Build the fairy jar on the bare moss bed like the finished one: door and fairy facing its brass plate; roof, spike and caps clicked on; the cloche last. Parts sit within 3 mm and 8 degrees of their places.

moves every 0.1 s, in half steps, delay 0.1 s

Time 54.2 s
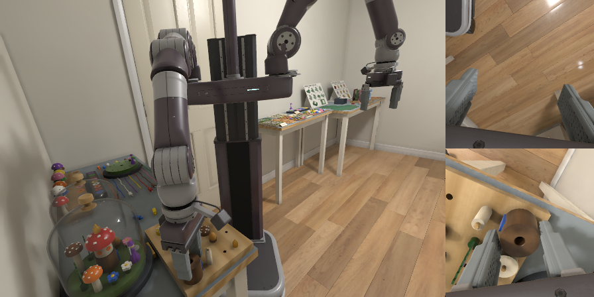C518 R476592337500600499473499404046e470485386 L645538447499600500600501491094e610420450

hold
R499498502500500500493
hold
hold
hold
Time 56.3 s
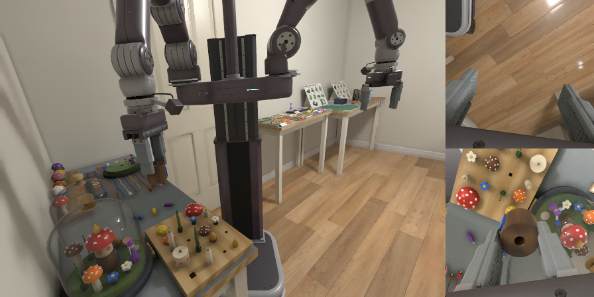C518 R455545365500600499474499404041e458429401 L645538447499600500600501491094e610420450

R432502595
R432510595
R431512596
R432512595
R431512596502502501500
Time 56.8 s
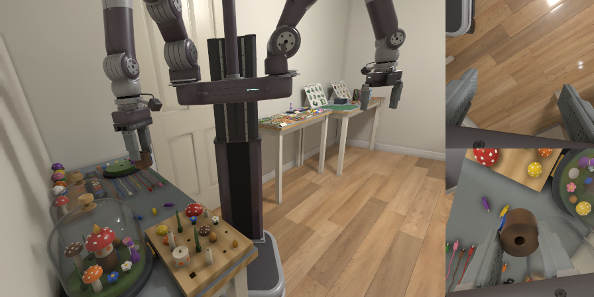C518 R437546390500600499474499404041e445423411 L645538447499600500600501491094e610420450

R432512595
R432512595
R431512596
R431512596
R434512596
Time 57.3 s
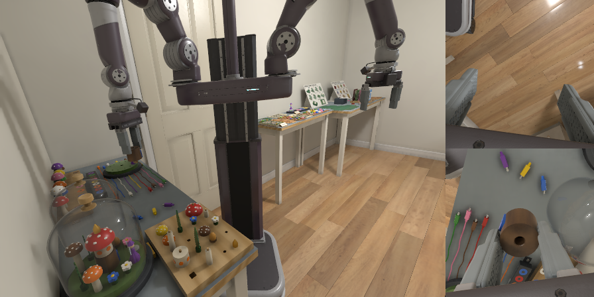C518 R420549414500600499473499404041e429423423 L645538447499600500600501491094e610420450

R432512595
R430510594
R429508593
R427508592
R427508592
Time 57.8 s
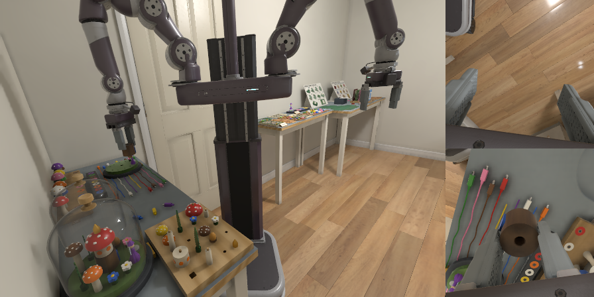C518 R403553439500600499473499404041e409426440 L645538447499600500600501491094e610420450

R427506592
R426506593
R426508593
R426508593501500498500
R425506595
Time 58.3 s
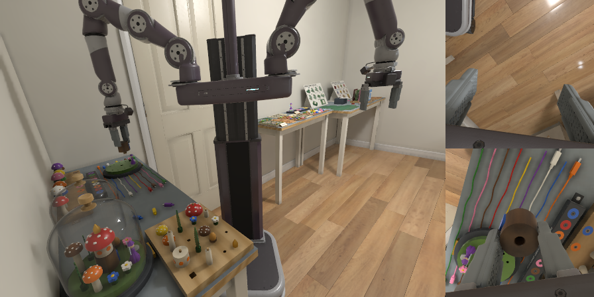C518 R385557463500600500473500404041e396429462 L645538447499600500600501491094e610420450

R426506593
R434510596
R435510594
R435512589
R439516583
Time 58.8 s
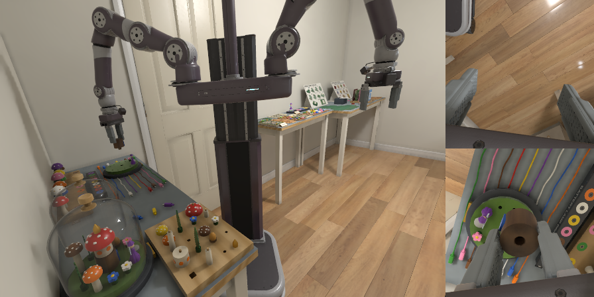C518 R366559487501600499473499404041e393436481 L645538447499600500600501491094e610420450

R450524568
R462536552
R478554533
R488568516
R495572504
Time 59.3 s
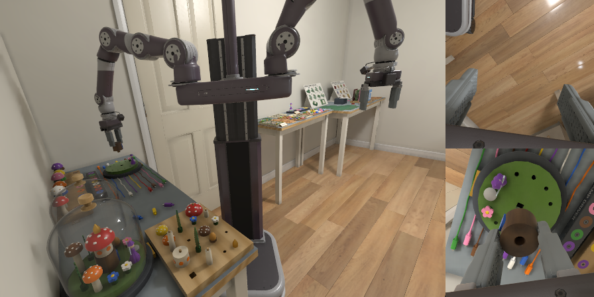C518 R356569502501600499473499404041e390450490 L645538447499600500600501491094e610420450

R500568500
R500554500
R500538500
R501520498
R501506498
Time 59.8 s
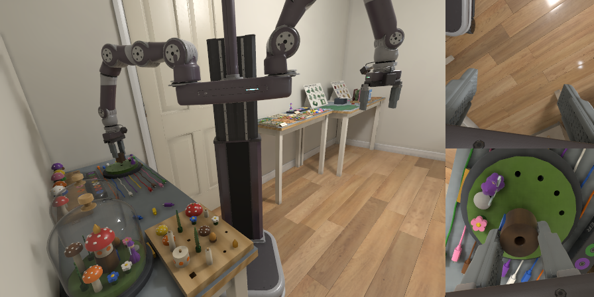C518 R356584502501600499473499404041e388465492 L645538447499600500600501491094e610420450

hold
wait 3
R501498494
hold
hold
hold
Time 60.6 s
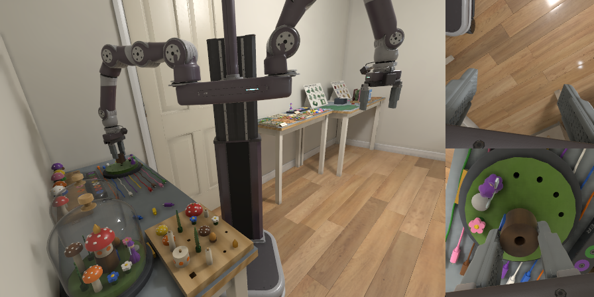C518 R356584501501600499473500404041e388465491 L645538447499600500600501491094e610420450

R502506497
R502514497
R502518497
R499516497
R501512498
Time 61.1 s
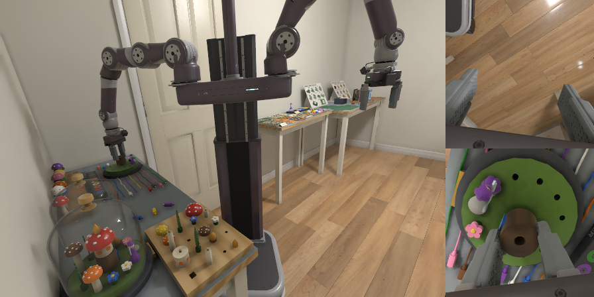C518 R356587501501600499473499404041e387468491 L645538447499600500600501491094e610420450

hold
hold
hold
R501502498
R501506498500500500510
R501506498500500500509
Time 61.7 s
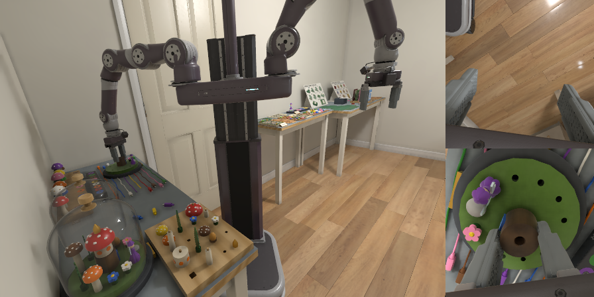C518 R356589501501600499473499404041e387470491 L645538447499600500600501491094e610420450

hold
hold
R501496498
R501480498
R501460498
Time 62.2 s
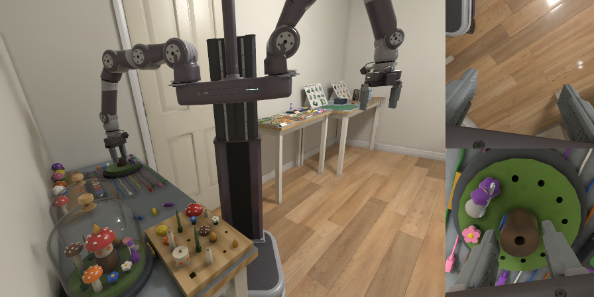C518 R356589501501600499473499404050e387470491 L645538447499600500600501491094e610420450

R503438495
R507428488500498500500
R517434475500494500500
R529450459500488500500
R542466437501482498500
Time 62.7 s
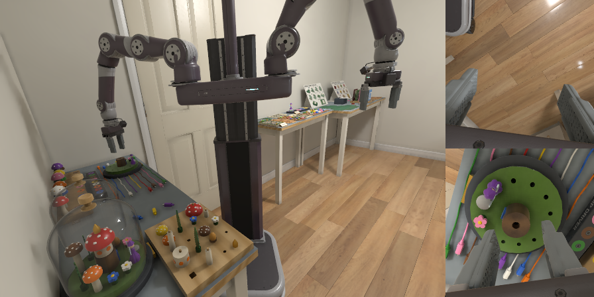C518 R359573498500600499476499403050e389455490 L645538447499600500600501491094e610420450

R555478419501478498500
R561484409498474499500
R565486406498472499500
R565488406500474500500
R561488409500474500500
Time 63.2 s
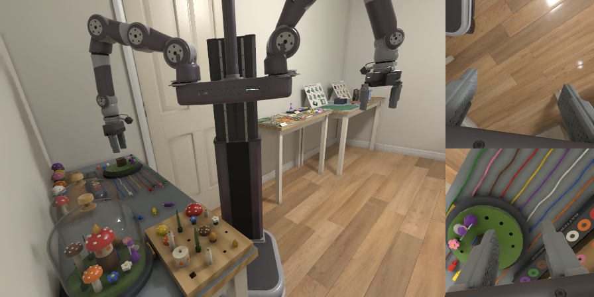C518 R374568476500600500497500400050e389443477 L645538447500600500600501491094e610420450

R554490421498478499500
R547490433499482497500
R542492437498482499493
R549490429498478499500
R559490416498476499500
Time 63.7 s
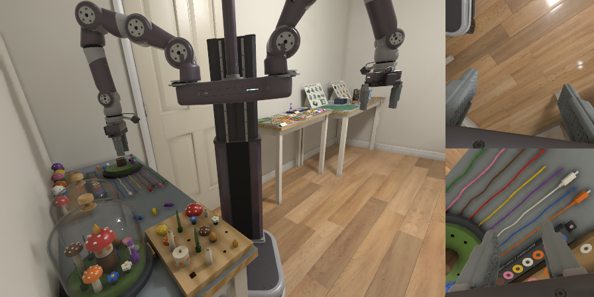C518 R388565457500600500517500401043e391438460 L645538447499600500600501491094e610420450

R565488411500474500500
R565488406500474500500
R565488406498474499500
R564488408498474499500
R565488411498474499500
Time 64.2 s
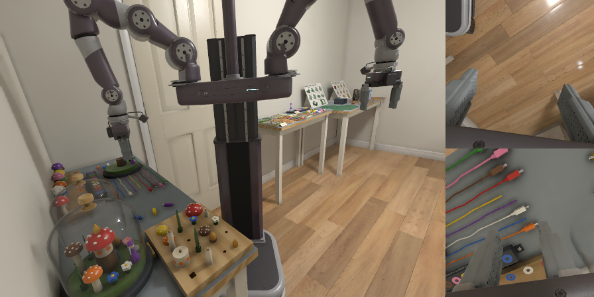C518 R405562433500600500539500408043e399435435 L645538447499600500600501491094e610420450

R564488408498472499500
R562488407498472499500
R564488408498474499500
R564488408498474499500
R559488412498474499500
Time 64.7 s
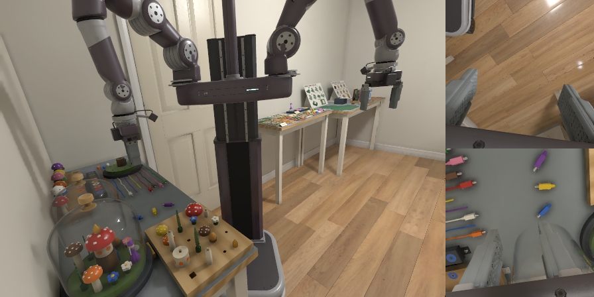C518 R423559409499600501560501420043e420432411 L645538447499600500600501491094e610420450

R544490433498480499500
R527494458498488499500
R516496472498492499500
R513496475498492499500
R513494475500492500500
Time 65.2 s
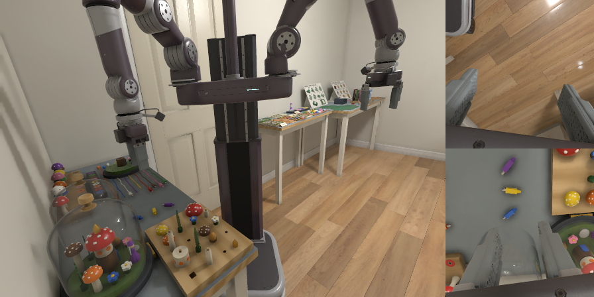C518 R433557396500600500571500430043e434430403 L645538447499600500600501491094e610420450

R515494474500494500500
R518496474500494500500
R529494459500488500500
R546490434500480500500
R559490416500474500500
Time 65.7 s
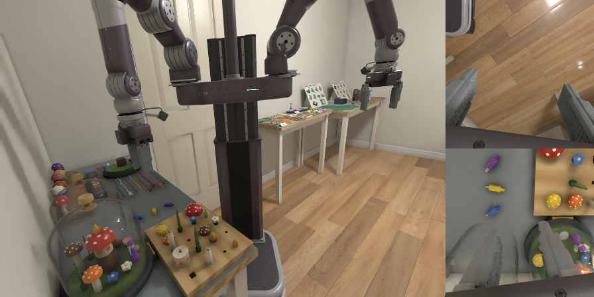C518 R439556387500600500577500437043e441430400 L645538447499600500600501491094e610420450

R563492410500474500500
R563502410498474499500
R562516411498474499500
R557536415499476497500
R553552422499476497500
